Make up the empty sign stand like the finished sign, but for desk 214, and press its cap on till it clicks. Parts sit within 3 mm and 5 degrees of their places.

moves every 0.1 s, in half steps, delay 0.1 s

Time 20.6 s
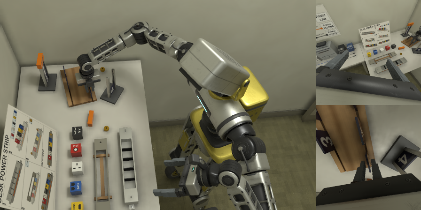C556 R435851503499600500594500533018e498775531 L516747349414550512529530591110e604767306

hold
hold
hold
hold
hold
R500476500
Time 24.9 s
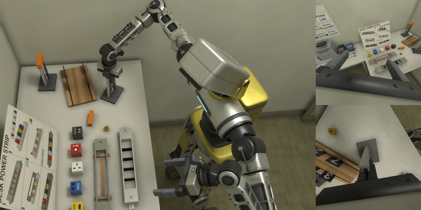C556 R462838507500600501592500462004e515755547 L516747349414550512529530591110e604767306

hold
hold
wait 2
R500472500
R500442500
R498416502
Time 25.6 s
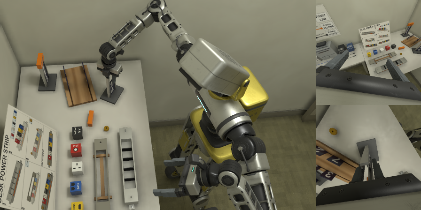C556 R462833507500600501592500461024e515755547 L516747349414550512529530591110e604767306

R494406505500496500503
R468424527498486502500
R443454550498474502500
R428492563498468502500
R424522566498466504504
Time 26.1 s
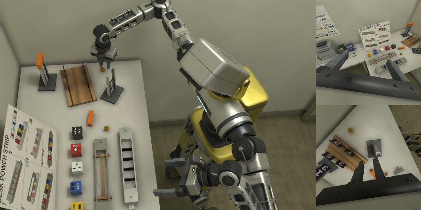C556 R453815515498600500597501474027e518751549 L517747349414550512529530591110e604767306

R428544563500464504500
R432556561501462506500
R433564557501462506500e457534474
R435570557501464506504 Le494504501
R437572552503464508500
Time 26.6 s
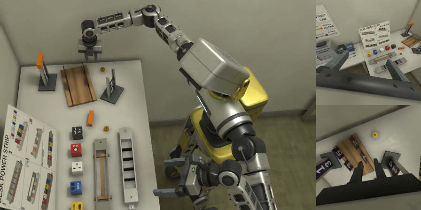C556 R434828531495600497600505508035e509760543 L517747349414550512529530591110e604767306

R445576550503466508500
R456562540503472506500
R469546529502480504500
R481524514
hold
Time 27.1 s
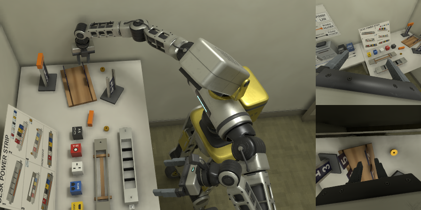C556 R423844542492600496594509532035e496771531 L516747349414550512529530591110e603768306

hold
hold
R500516502502498500496
R500532502502498500491
R500536500
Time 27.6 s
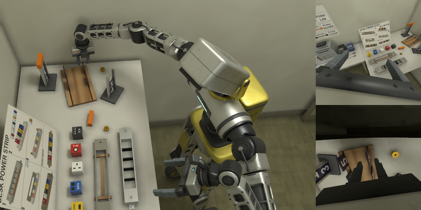C556 R422846542492600497594509533026e495772529 L517747349414550512529530591110e603768306

R500530500
R500518502
R500506500
hold
R500500502500500500474
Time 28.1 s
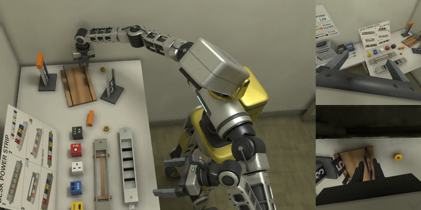C556 R422852542492600497594509533026e494775526 L516747349414550512529530591110e603768306

hold
hold
hold
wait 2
R500472500
R502444498
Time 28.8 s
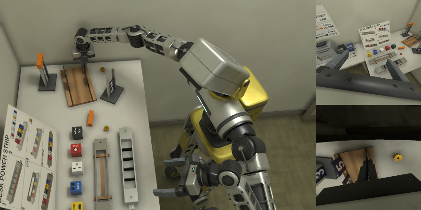C556 R422852542492600497594509533004e494775526 L516747349414550512529530591110e603768306

R508418495500504500500
R515406487500508500500
R530404475498516498500
R543412464498526496500
R552422455497532494500
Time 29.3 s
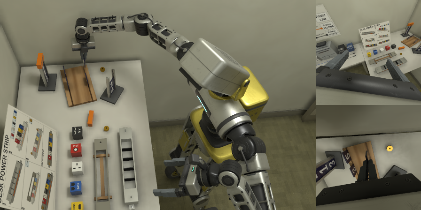C556 R426831539491600498596509527004e502765538 L516747349414550512529530591110e603768306

R557432450497534494500
R561444446497536494500
R565454443497536494500
R566464439497536494500
R570472437499536494500
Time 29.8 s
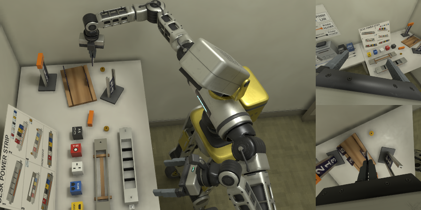C556 R441813526495600499600505496004e513754546 L516747349414550512529530591110e603768306

R572482437499536494500
R570488439499534494500
R555492448499528494500
R541496462498520496500
R522500480498510498500
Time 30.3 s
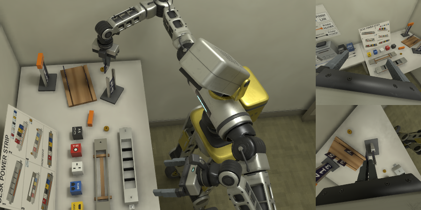C556 R459808510499600501594501465004e520749549 L517747349414550512529530591110e603768306

R507502493
hold
hold
R498508500500500498500
R498514500502500498500
